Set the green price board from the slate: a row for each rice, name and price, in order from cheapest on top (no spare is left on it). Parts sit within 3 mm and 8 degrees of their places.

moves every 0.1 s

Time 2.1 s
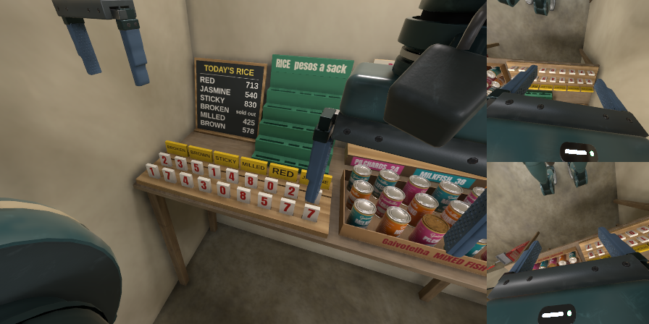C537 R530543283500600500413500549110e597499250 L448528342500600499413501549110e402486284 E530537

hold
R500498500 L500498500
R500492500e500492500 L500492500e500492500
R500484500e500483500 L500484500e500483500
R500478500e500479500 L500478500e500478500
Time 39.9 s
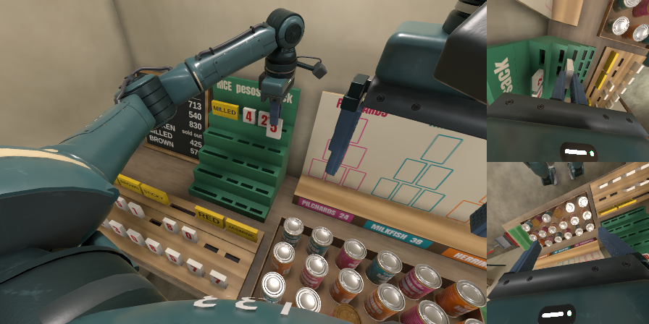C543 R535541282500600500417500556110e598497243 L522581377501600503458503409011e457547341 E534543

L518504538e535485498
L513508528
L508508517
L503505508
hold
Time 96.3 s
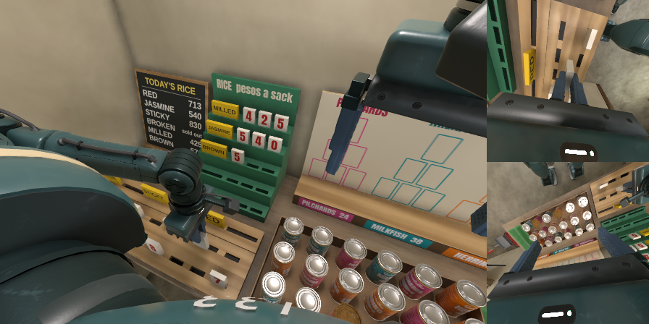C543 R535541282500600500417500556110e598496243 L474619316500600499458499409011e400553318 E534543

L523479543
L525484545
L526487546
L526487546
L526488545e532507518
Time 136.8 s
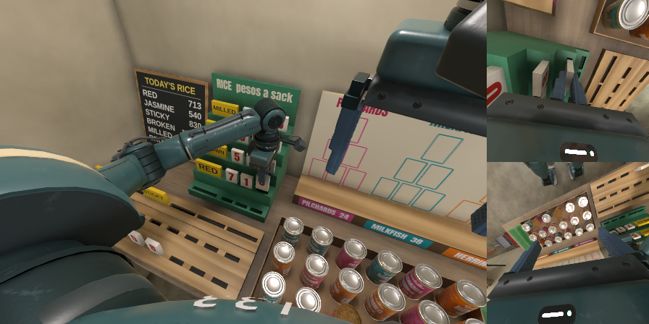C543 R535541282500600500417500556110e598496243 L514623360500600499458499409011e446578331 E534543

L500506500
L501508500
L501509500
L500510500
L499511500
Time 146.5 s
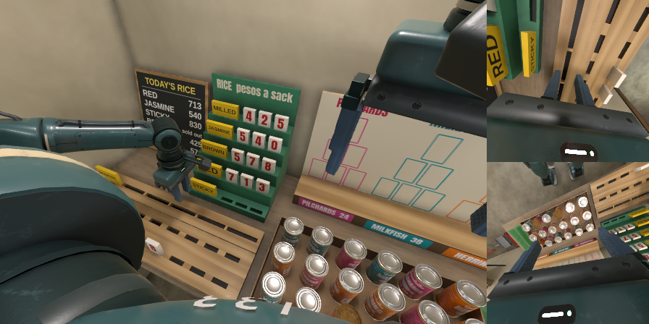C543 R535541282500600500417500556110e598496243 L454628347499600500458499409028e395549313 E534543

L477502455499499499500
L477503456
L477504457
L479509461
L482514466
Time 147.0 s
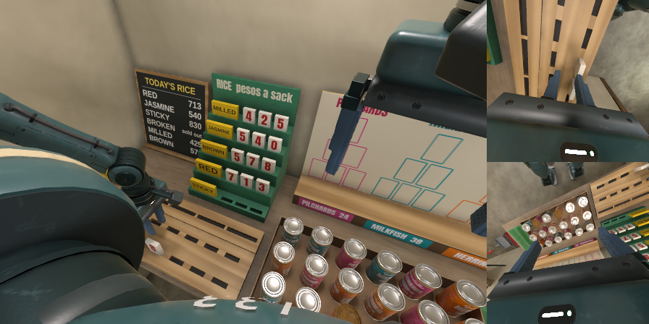C543 R535541282500600500417500556110e598496243 L443630325500600499459499409028e394520309 E534543

L488515478
L494512488
L498507495
hold
hold
hold
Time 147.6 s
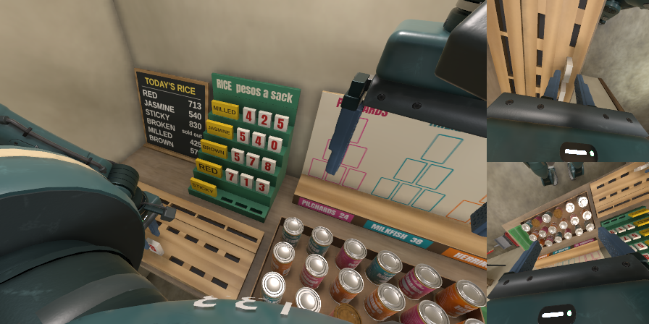C543 R535541282500600500417500556110e598496243 L439635319500600499459499409028e394521309 E534543

L500507501
L499514501
L499516500
L500515500
L500509500
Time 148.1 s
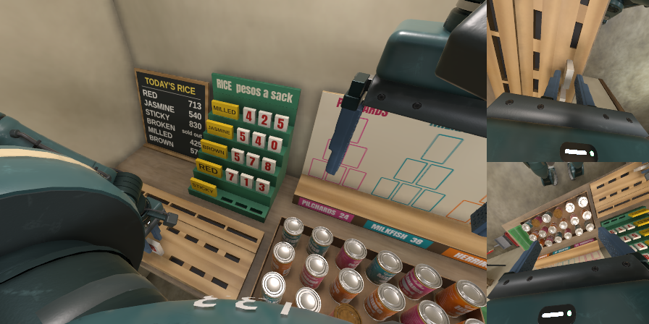C543 R535541282500600500417500556110e598496243 L439642319500600499459499409028e393528310 E534543

hold
hold
L500500500501500500478
hold
hold
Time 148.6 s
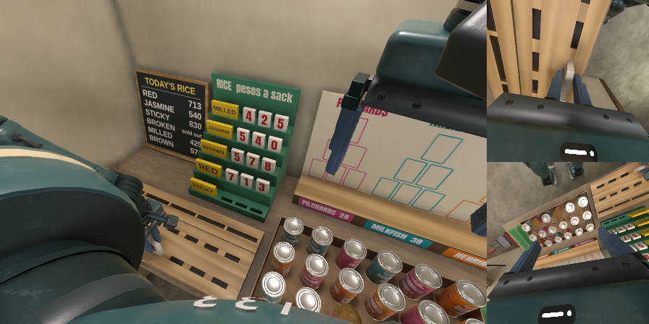C543 R535541282500600500417500556110e598496243 L439642319500600500459500409017e393528310 E534543

hold
hold
hold
L500498500
L500493500
L501486500
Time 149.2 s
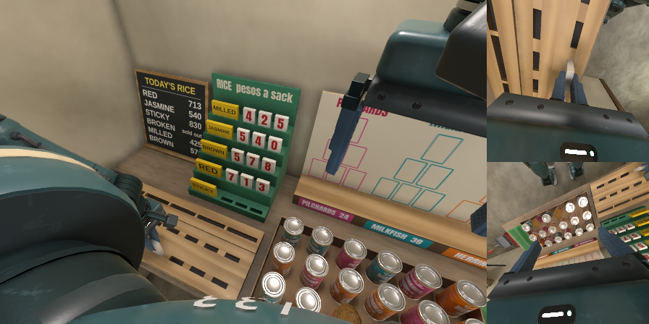C543 R535541282500600500417500556110e598496243 L439641319500600500459500409011e393527310 E534543

L501477501
L502469503
L507460509
L513457516
L525468525
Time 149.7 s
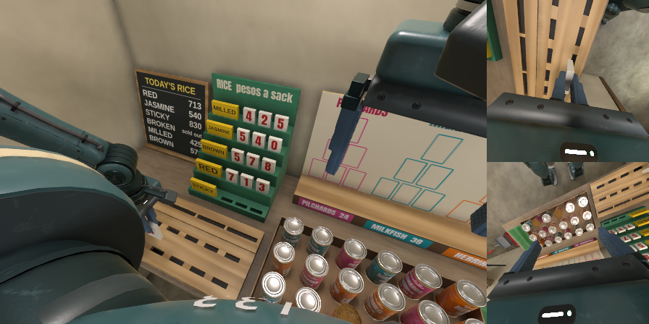C543 R535541282500600500417500556110e598496243 L442623323500600500459500409011e396511307 E534543

L537485529
L540495530
L537501528
L536503526e505594509
L538503528e523591511
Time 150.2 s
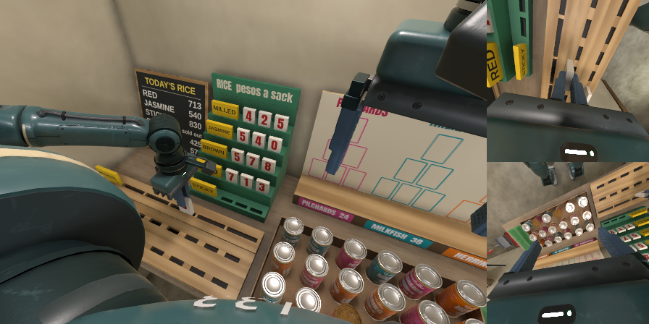C543 R535541282500600500417500556110e598496243 L462619338500600499459499409011e394546312 E534543

L542506531
L540513532500500500500
L535521532
L527529530
L518530525
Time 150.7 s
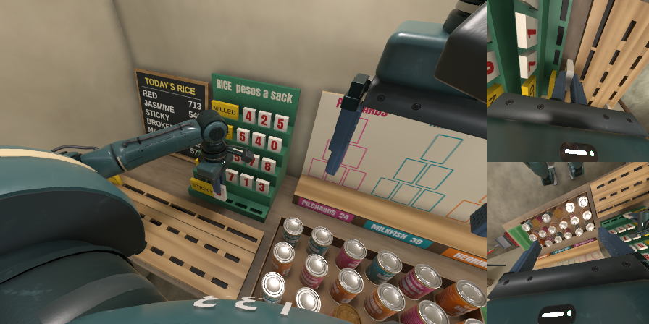C543 R535541282500600500417500556110e598497243 L481627354500600499458499409011e417577320 E534543

L510523518
L504514510
L501507504
L500502501
hold
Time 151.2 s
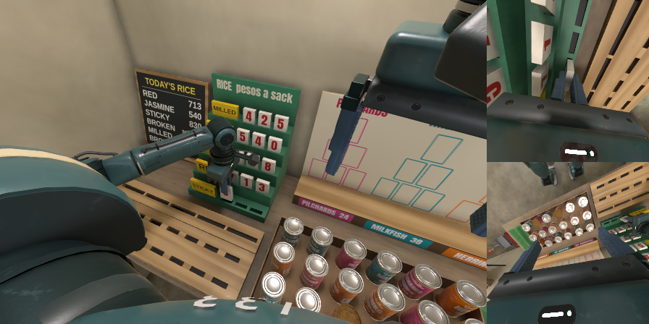C543 R535541282500600500417500556110e598497243 L486635361500600500458500409011e422580321 E534543

hold
L500503500
L500505500
L500507500
L500509501
L500511500
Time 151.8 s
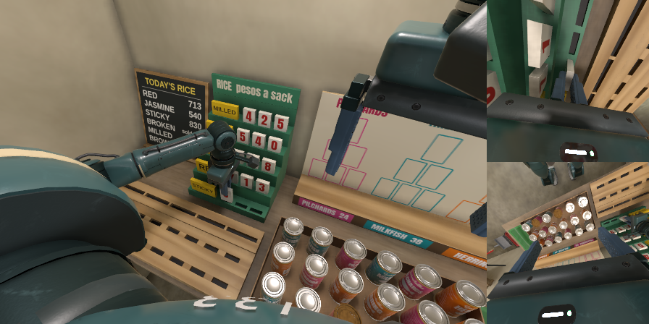C543 R535541282500600500417500556110e598497243 L486638361500600500458500409011e422581321 E534543

L500510500
L500507500
hold
hold
hold
L500499500500500500511
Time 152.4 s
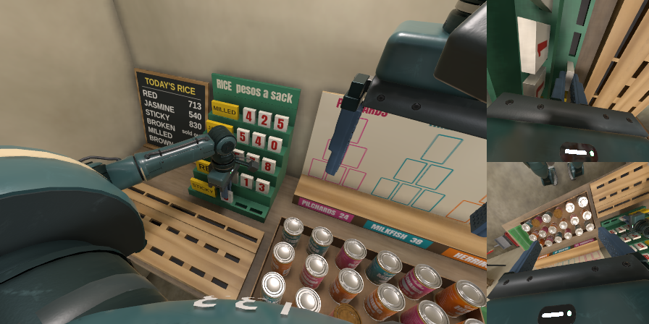C543 R535541282500600500417500556110e598497243 L486641361500600500458500409011e423582320 E534543

hold
hold
hold
L500496500
L500489500
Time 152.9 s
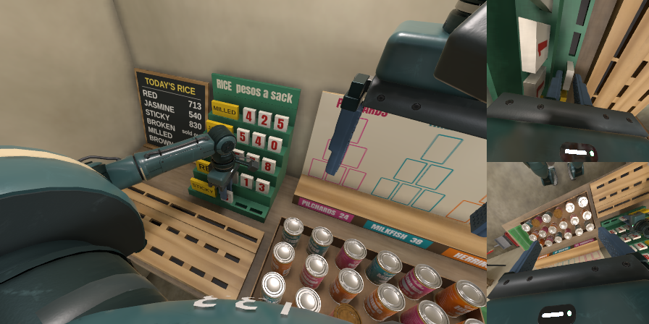C543 R535541282500600500417500556110e598497243 L486641361500600500458500409022e423582320 E534543

L495480500500500500506
L487470500
L473471500
L458483500
L449494501e460468488
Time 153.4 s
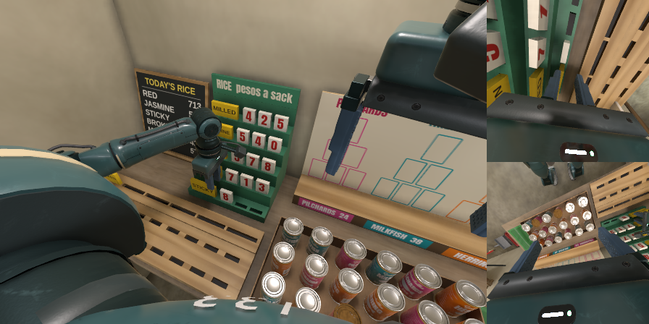C543 R535541282500600500417500556110e598497243 L474628361500600500458500409028e412573319 E534543

L446499502e461462487
L447500503
L447501503
L447501503
L448501502500501500500
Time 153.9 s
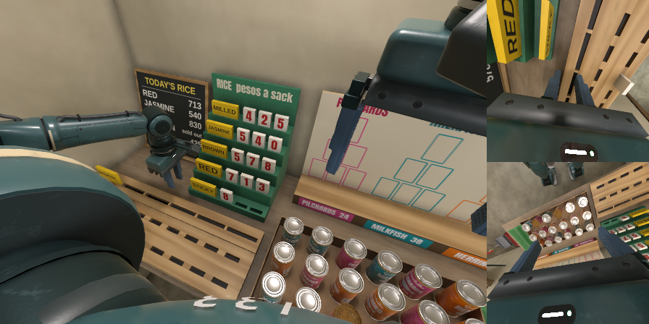C543 R535541282500600500417500556110e598496243 L444628362500600500458500409028e394548312 E534543

L447501502
L448500503
L447500503
L446501503
L447501503
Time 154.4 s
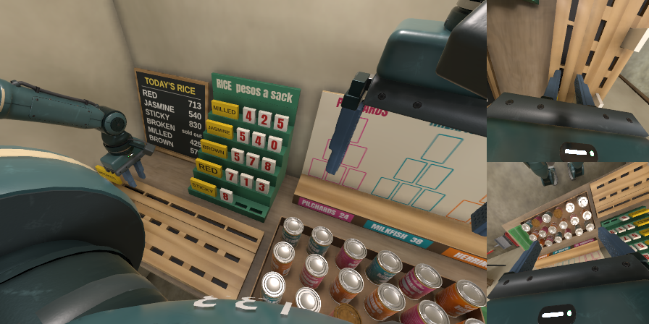C543 R535541282500600500417500556110e598496243 L417628364500600500458500409028e394524311 E534543

L447501502
L449504500
L454511498
L464515496
L480515495
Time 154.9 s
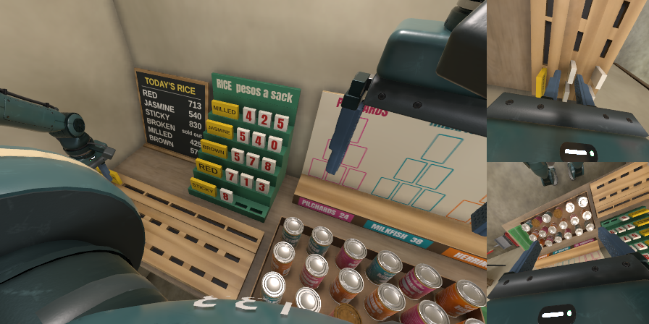C543 R535541282500600500417500556110e598496243 L389632364500600500458500409028e392526309 E534543

L492511495
L498505497
hold
hold
hold
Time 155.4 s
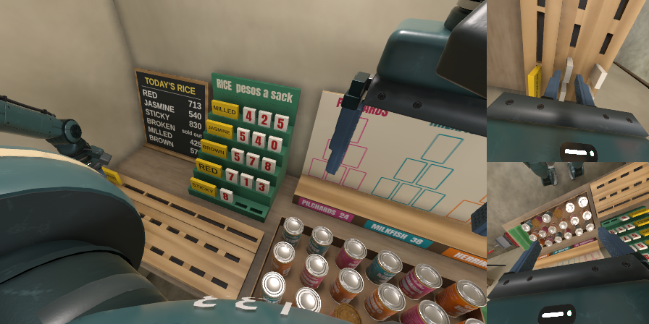C543 R535541282500600500417500556110e598496243 L387635362500600500458500409028e392527309 E534543

L500507500500499500500
L499513500
L499516500
L499515501
L499510500
